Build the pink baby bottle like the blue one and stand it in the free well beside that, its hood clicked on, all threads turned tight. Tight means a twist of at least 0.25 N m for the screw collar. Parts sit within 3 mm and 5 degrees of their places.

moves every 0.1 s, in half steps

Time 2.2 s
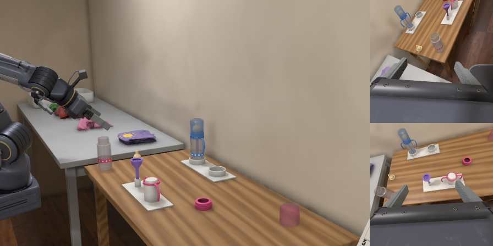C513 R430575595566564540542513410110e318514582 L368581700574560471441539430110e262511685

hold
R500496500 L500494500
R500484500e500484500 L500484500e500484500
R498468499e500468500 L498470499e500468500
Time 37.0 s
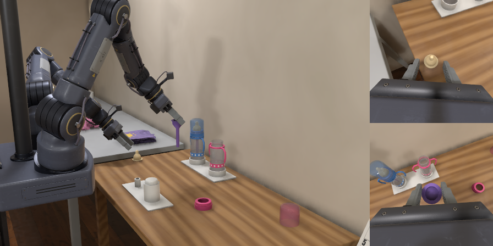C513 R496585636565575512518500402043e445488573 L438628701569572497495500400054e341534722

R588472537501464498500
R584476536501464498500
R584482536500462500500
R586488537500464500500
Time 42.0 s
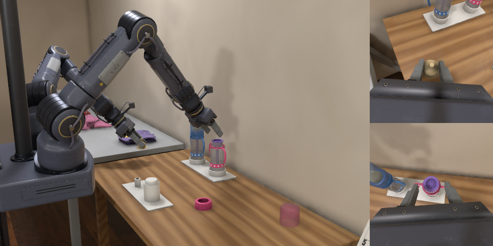C513 R523600643550577540563500422060e463501572 L454623691569572497495500400033e360533724

R477520418487482513500 L566446433
R477530411485478516500 L570450433
R481532413483476518500 L574454434
R481530420482474517500 L578458436
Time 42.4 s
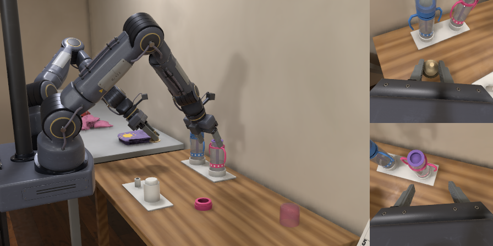C513 R519606625535586537574500432078e469505550 L470612677569572497495500400033e379525719

R481530430480474516500 L579464442
R483530431480476516500 L581466443
R485528432480476513500 L584470445
R486530431478476512500 L586472446
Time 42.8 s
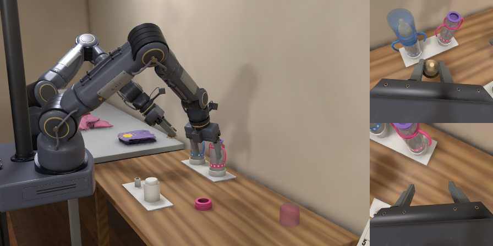C513 R515613609518594529585500447078e472512538 L488605664569572497495500400033e397521710

R487532429478476512500 L588474450
R486532426478476512500 L592476455
R485534421477476509500 L595480457
R486538416476478508500 L595486462
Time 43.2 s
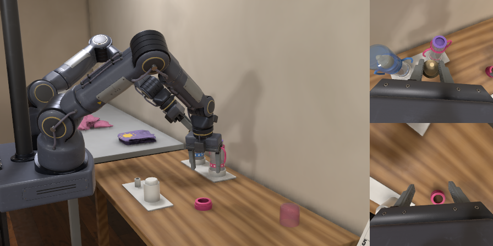C513 R513620593506599515593500464078e474516532 L509600653569572497495500400033e413523699

R486542416478480507500 L593492468
R486542426482482505500 L583498476499500497500
R489538447486488503500 L560506485
R493528474492494502500 L535510494
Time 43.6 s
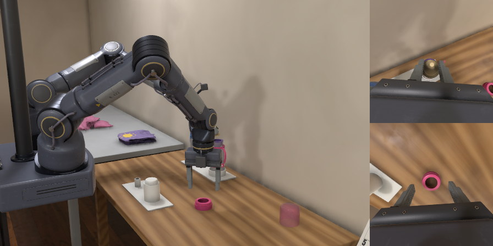C513 R510630577500600502597500476078e475519529 L527600647569572496495500400033e425530690

R497516491 L514508500
hold
hold
hold
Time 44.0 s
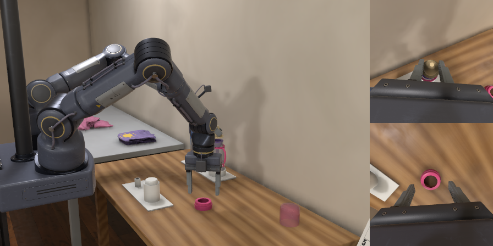C513 R510632576500600500597500477078e476520529 L529601647570572497495500400033e427531689

R497498501500498500500
hold
L495498504
hold
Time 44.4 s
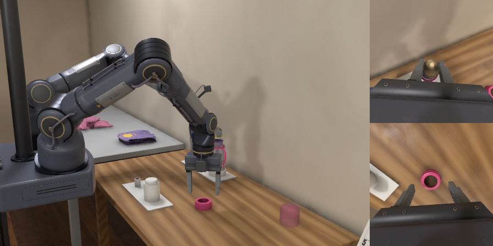C513 R510632576500600500598500478078e476520529 L529601647570572497495500400033e427531689

hold
hold
L496508502
L496518502
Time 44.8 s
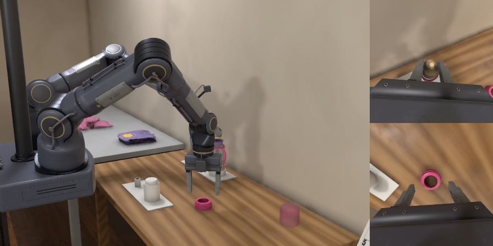C513 R510632576500600500598500478078e476520529 L529602647570572497495500400033e427532690

L496518502
L497510501502500501517
L497504501
L497502501
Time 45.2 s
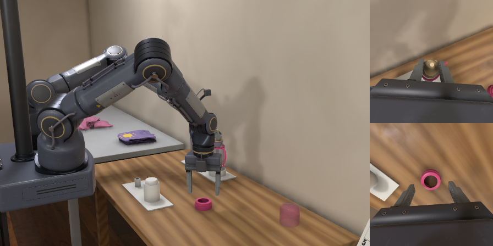C513 R510632576500600500598500478078e476520529 L529605647569572497495501400041e427533689

hold
L497500501
hold
hold
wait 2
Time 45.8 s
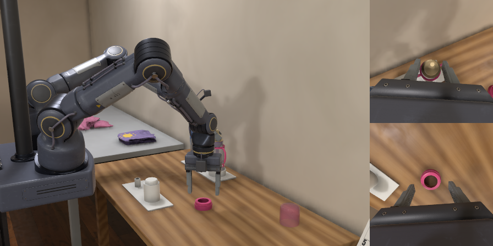C513 R510632576500600500598500478078e476520529 L529605647569572497495501400050e428533689

R496514502
R496530502
R496536502498502499500
R497534501
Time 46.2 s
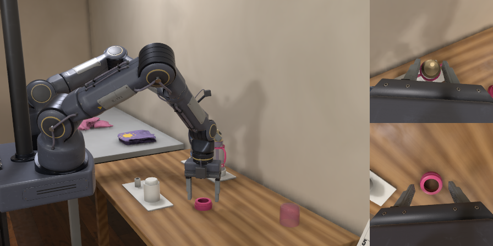C513 R509639576500600499597500477078e478523531 L529605647569572497495501400050e428533689

R497526501501500498500
R498520499501500498474
R497512501
R499506502
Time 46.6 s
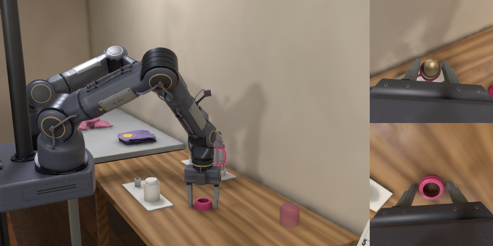C513 R510643576500600500597500477065e480526532 L529605647569572497495501400050e428533689

hold
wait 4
R497498501
R496498502
hold
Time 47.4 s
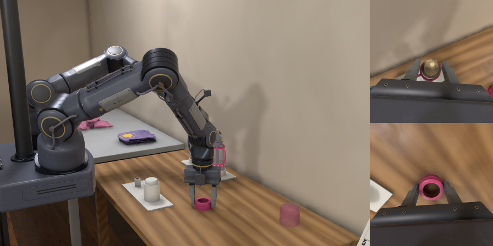C513 R509643576500600500597500477056e480527532 L529605647569572497495501400050e428533689

hold
hold
R497476501500494500500 L483478501
R498450503497484501500 L470458502
R499434509497476498500 L463448502499498497500e472468517
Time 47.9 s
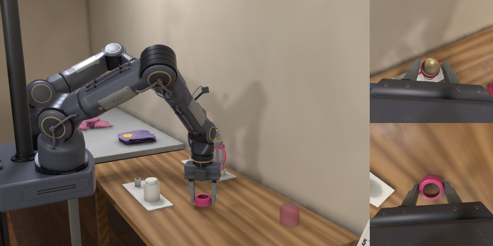C513 R510638576500600499599500483056e478524531 L526601648569572497495501400050e425529690

R500430514497470498500 L463454502498496496516
R503432521496466499500 L468478501499492494500
R505436525496462499500 L476504496500488493500
R505442529497464498500 L486534493502482489500
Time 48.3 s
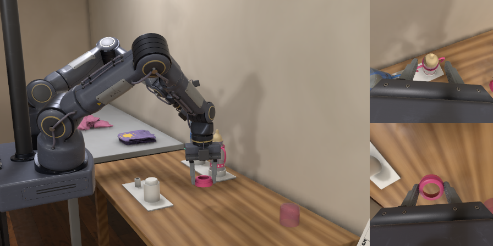C513 R510623581502600497600498509056e474517531 L519596648572569501501500400066e421525692

R505448532497466498500 L493552493502478487500
R507454533497464498500 L499558494502474482500
R506460535497464498500 L501558496503472481500
R506464535497464498500 L501556496504472479500
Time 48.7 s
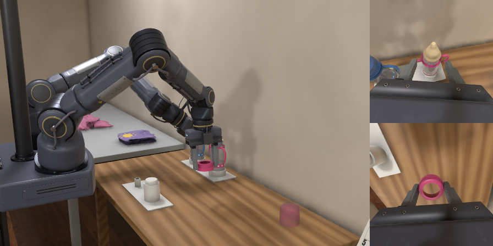C513 R512613588505600495594497535056e473514534 L519608646578560516520501402066e429535688

R506466535498464496500 L499554497504472479500
R506470535498464496500 L501558496505472482500
R507470536498464496500 L497564493505474484500
R506474538498466496500 L496552495506480487500
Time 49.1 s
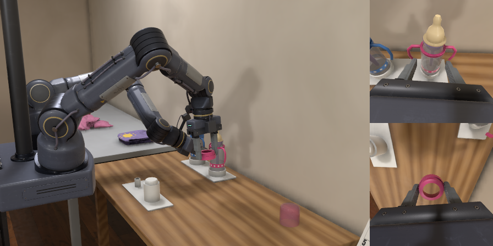C513 R514606596509599495580496560056e474514537 L520622645581548535540500408066e438550680

R506474538498466496500 L495540497505486492500
R505476539498464496500 L497520498
R505478539499464494500
R507478540499464494500
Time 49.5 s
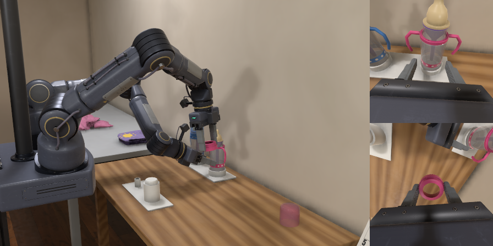C513 R516601604513599497561495579056e475514541 L519627644580544541545501411066e440556675

R507480540501466496500
R508480543501464496500 L497498501
R508480543501464496500
R508480546501464496500
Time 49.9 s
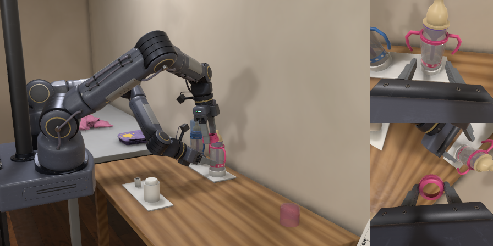C513 R518597613516599500537493593056e477516545 L519627644580544541545501411066e440556675

R508482550501464496500
R508484553501466496500
R509484556501466496500 L497498501
R509484559501464496500
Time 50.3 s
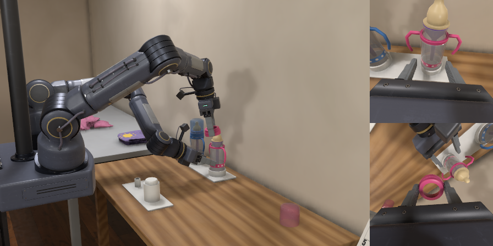C513 R521594623518598505514493599056e480519551 L519627644580544541545501411066e440556675

R509486563502464494500
R511490567503464495500
R512492570502466497500
R510500564502470497500
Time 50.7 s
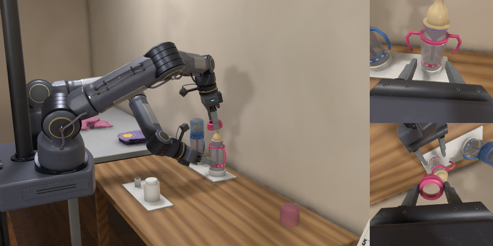C513 R524592640519597512483491598056e482525561 L519627644580544541545501411066e440556675

R508510553502474497500
R503526528502486497500
R499540509501494498500
R497544501
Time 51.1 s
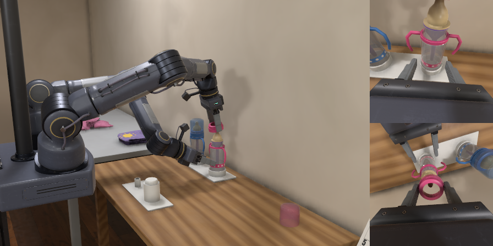C513 R525596647519597515470491595056e484530566 L519627644580544541545501411066e440556675

R498538499
R497522501
R497506501
hold
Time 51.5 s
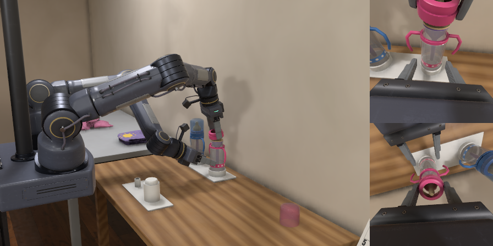C513 R525603647519597515470491595056e485532567 L519627644580544541545501411066e440556675

hold
R499506497
R498514496
R498514496
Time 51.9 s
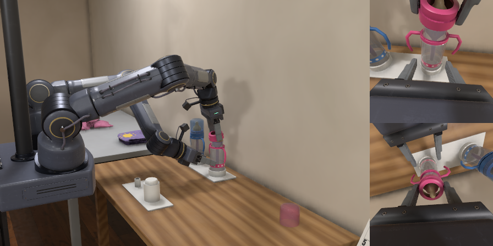C513 R525605647519597515470491595056e485533566 L519627644580544541545501411066e440556675

R498508499
R499504502
L499500502
R501498503499502502500 L512506508498500499500
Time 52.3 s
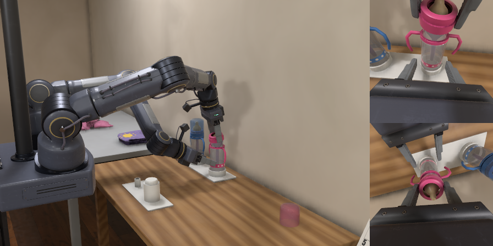C513 R526606647518597515470491595056e485534567 L520628645580544541545500411066e440556675

R502498504497502505500 L526512512
R502502504491500511500 L529516514
R502504501485500519500 L527514513
R499506502482500524500 L523512513
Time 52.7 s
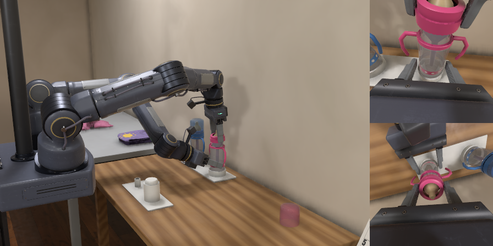C513 R527607647507599507471495596056e485538573 L526631648580544541545500411066e441559675

R497506501481500521500 L518510512498500499483
R496504499488500514500 L510506507
R494502498 L503500502
hold
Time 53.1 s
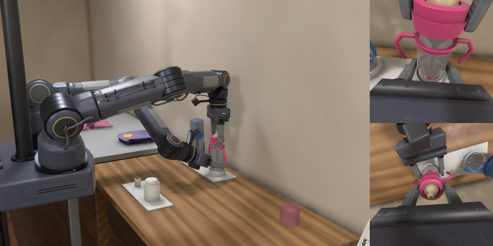C513 R526608647498600500471499596056e484543582 L529633649580544540545499411066e441561674

hold
R498498499
hold
hold
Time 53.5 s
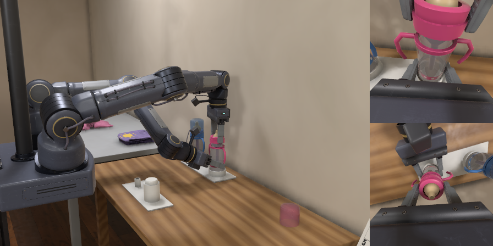C513 R526608647498600500472499596056e484543582 L529633649580544540545499411056e441561674

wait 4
L498498499
hold
hold
R497502501499482497500
R497504501499466497500
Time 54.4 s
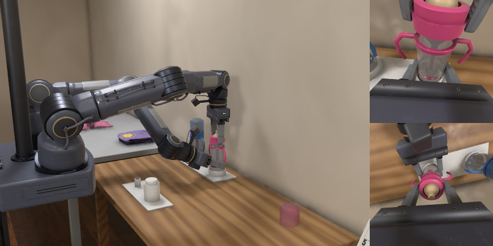C513 R526609647499600500466500594056e484543582 L529633649580544540545499411054e441561674

R496504499501462498500
R496504499501462498500
R497504501500462500500
R497504501500466500500
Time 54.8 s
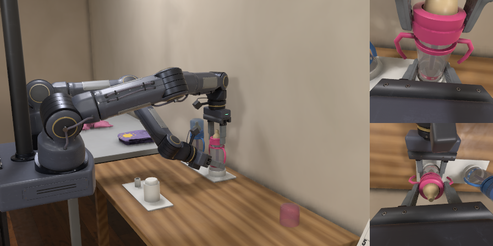C513 R526610647500600500441500580057e485544581 L529633649580544540545499411055e441561674

R497504501500478500500
R497502501500500500500
R496502499500542500500
R496502499500582500500
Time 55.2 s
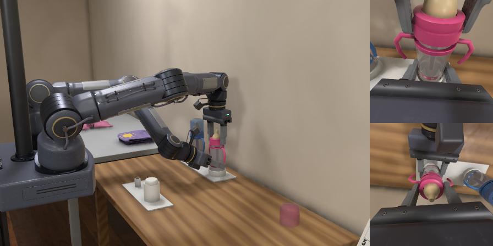C513 R526610648500600500438500579056e485544581 L529633649580544540545499411054e441561674

R497502501500598500500
R497502501500602500500
R496502499500602500500
R496502499500602500500
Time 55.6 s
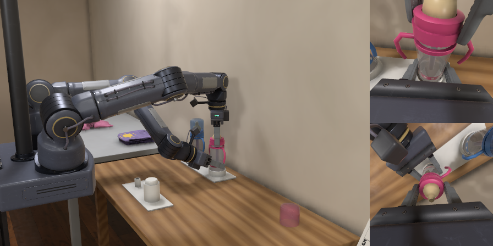C513 R526610648500600500516500599056e484543582 L529633649580544540545499411054e441561674

R496502499500602500500
R496502499499602502500e492492512
R496502499499602502500
R496500499499604502500
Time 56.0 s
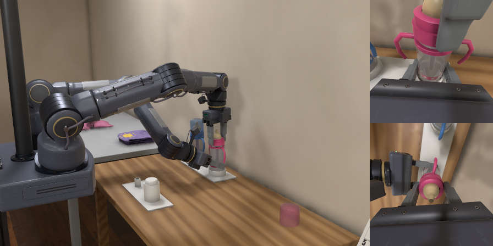C513 R526610648501600500580499560056e483540583 L529633649580544540545499411054e441561674

R496500499499604502500
R496500499501602503500
R496500499501602503500
R494500501499594502514
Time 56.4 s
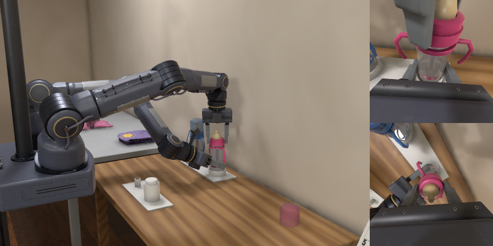C513 R527611647501600500599499486056e483539583 L529633649580544540545500411054e441561674

R494500501499558502500
R496500499502522501500
R496500499
L498498499
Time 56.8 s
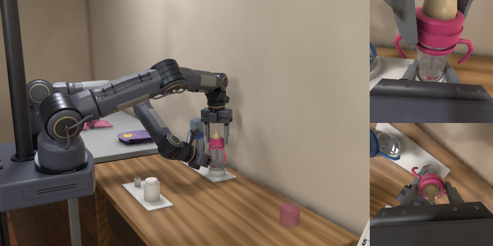C513 R526611648501600500592499460069e482538583 L529633649580544540545499411054e441561674

hold
R498498499499492502500
R497498498500456500500
R496498499500418500500
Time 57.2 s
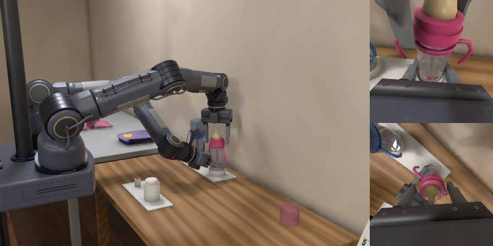C513 R526611648500600500597500474070e483539583 L529633649580544540545499411054e441561674

R499498497500402500500
R498498499500400500500
R498498499500400500500
R497498501500400500500
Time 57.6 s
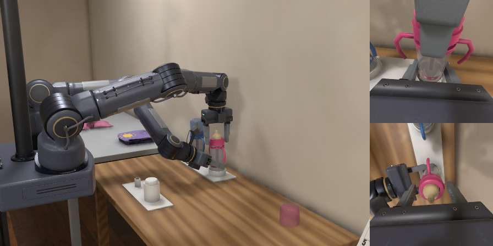C513 R526611647500600500592500539070e484541582 L529633649580544540545499411054e441561674

R497498501500398500500
R498498499500398500500
R498500499500400500500
R498498499500398500500
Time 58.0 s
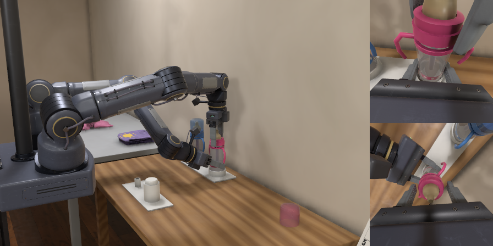C513 R526611648500600500530500596070e484543582 L529633649580544540545499411054e441561674

R496498499500398500500e499504502
R496498499500400500500
R497498501500400500500
R498498499500406500500
